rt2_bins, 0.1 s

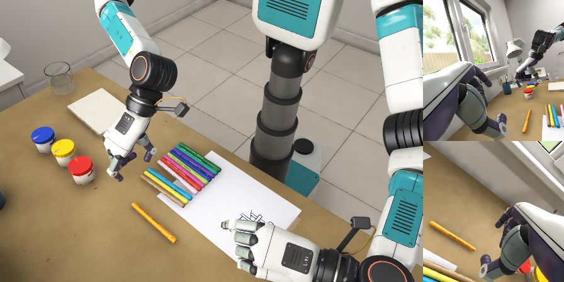R 570 -52 138, 0 4 -100, 100 -6 0, 35, tips 15 10 113, 15 85 114, 6 36 87, -9 31 78, -19 32 71. L 576 238 205, -6 -77 -63, -50 57 -65, 35, tips 15 -10 113, 15 -85 114, 6 -36 87, -9 -31 78, -18 -32 71. Camera 838 385 739, -54 -43 -72, -64 77 1

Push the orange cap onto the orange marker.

1 128 128 128 128 128 128 158 128 128 128 128 128 128 128 128 128 128 128 128 128 128 128 128 128 128 128 128 128 158 128 128 128 128 128 128 128 128 128 128 128 128 128 128 128
